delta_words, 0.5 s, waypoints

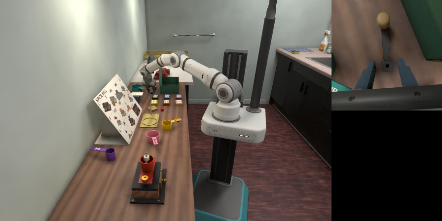R -137 681 1727, 14 91 38, 94 0 -35, 40. Base. Camera 704, -1 45 89, 100 2 0

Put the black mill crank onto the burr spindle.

R right 1 down 7 away 2 tipaway 0 close 26 B500500500
